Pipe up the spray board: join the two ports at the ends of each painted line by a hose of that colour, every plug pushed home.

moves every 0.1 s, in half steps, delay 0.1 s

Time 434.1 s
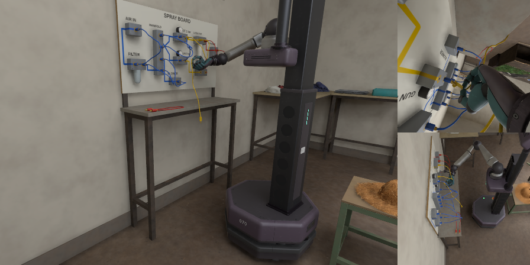C515 R490483654418456463472587458000t517536607i519551608m507545564r490542557l478542551e619440669

hold
hold
hold
hold
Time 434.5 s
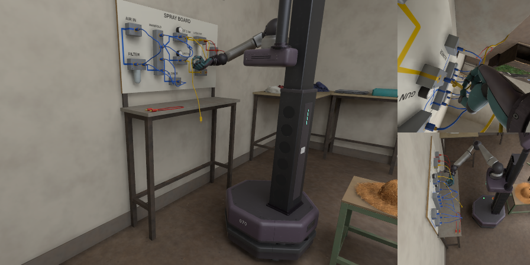C515 R490483654418456463472587458000t517536607i519551608m507545564r490542557l478542551e619440669

hold
hold
R506502487
R515508476
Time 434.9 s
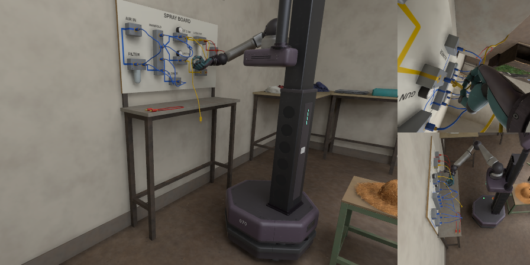C515 R490483654418456463472587458000t517536607i519551608m507545564r490542557l478542551e619440669

R526514459
R536518443
R547520427
R556520415500504500500
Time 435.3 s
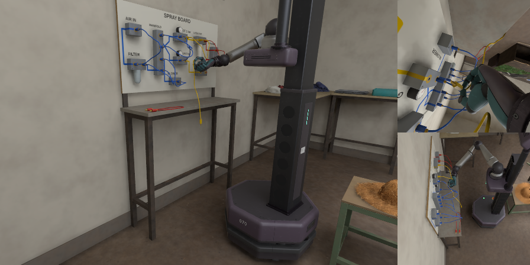C515 R494485648418456464472586458000t517536607i519551608m507545564r490542557l478542551e622441668

R563516406500510500500
R569506404500514500500
R570484408500518500500r500501499
R569462417500520500500t501508496i501494496m500500499
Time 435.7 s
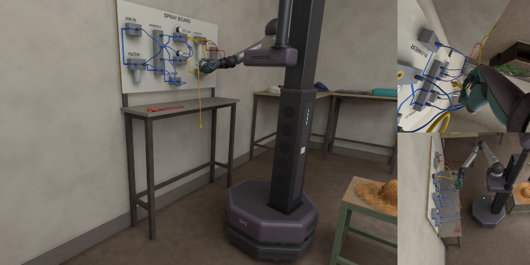C515 R503488634416456468470586460000t517536607i519551608m507545564r490542557l478542551e633445665

R560434435500520500500t501509495i501493495
R548410456500518500500i502492495
R536394475500516500500t502511494i502491494e563450457
R526388489500514500500
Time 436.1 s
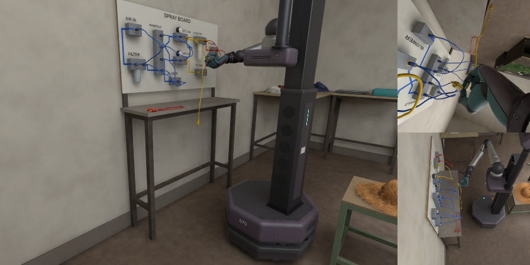C515 R512480626413456477466586463000t517536607i519551608m507545563r490543556l478542551e648444658

R518384498500514500500t502510495
R515384501500514500500t502511494
R514382504501514502500
R513384506501514502500
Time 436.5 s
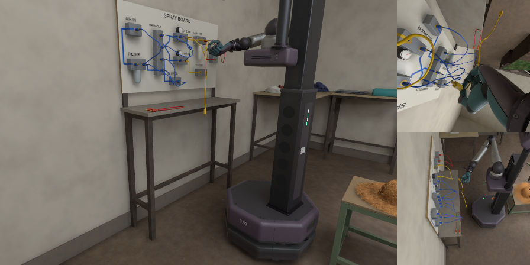C515 R515459625411456484464587466000t517537607i519551608m507545563r490543556l478542551e655433652

R506386517501516502500
R496392531500516500500
R481406551500514500500
R469424570501512502500
